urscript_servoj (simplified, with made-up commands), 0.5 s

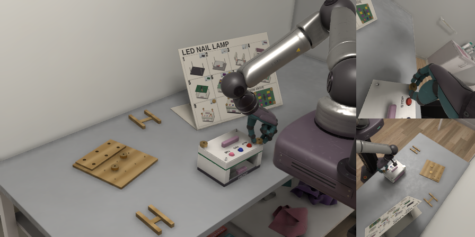R joints 52 81 58 116 83 -94 -1, 373 -120 109, 0 -1 -100, -43 -90 1, 18, tips 16 29 124, 24 63 125, 6 62 125, -10 43 56, -22 42 51. Torso joints 814. Base. Camera -356 961 891, 62 -61 -49, -69 -73 3
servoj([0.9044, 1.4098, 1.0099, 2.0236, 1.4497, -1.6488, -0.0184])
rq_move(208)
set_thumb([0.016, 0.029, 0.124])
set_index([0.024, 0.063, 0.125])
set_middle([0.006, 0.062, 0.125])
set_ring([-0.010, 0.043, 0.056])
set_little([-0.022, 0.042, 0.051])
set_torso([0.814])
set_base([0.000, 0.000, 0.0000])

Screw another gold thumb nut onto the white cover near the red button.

servoj([0.9555, 1.2692, 0.8489, 2.2999, 0.9376, -1.4068, -0.4457])
rq_move(184)
set_thumb([0.016, 0.025, 0.124])
set_index([0.024, 0.067, 0.125])
set_middle([0.006, 0.066, 0.125])
set_ring([-0.011, 0.043, 0.056])
set_little([-0.021, 0.041, 0.052])
